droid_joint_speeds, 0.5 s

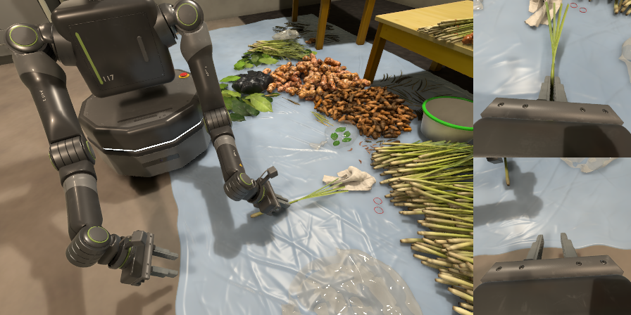R joints 50 0 39 42 -74 104, 671 -15 95, 11 62 -78, 99 -17 0, 35. L joints 28 3 60 -42 -88 -89, 572 365 34, 7 72 -69, 100 -10 -1, 7. Torso joints 12. Camera 989 112 708, -71 18 -68, 33 94 -9

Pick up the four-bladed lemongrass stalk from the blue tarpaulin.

[0.00, 0.00, 0.00, 0.00, 0.00, 0.00, 0.69, 0.36, -0.28, -0.57, -0.09, 0.08, 0.28, 0.94, 0.000]
